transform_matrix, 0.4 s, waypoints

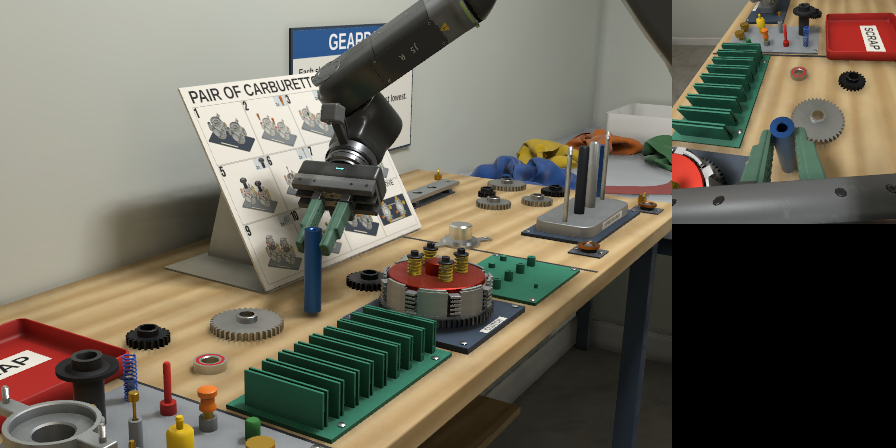R 640 175 88, 13 82 -56, 99 -15 0, 21. Base. Camera 374 1208 394, 22 -94 -26, -97 -23 1
matrix: 0.084 0.988 0.127 0.640 0.554 -0.153 0.818 0.175 0.828 0.001 -0.561 0.088; gripper: 0.021
base: 0.000 0.000 0.000

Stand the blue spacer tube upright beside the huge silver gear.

matrix: 0.084 0.988 0.127 0.640 0.554 -0.152 0.819 0.175 0.828 0.001 -0.560 0.082; gripper: 0.050
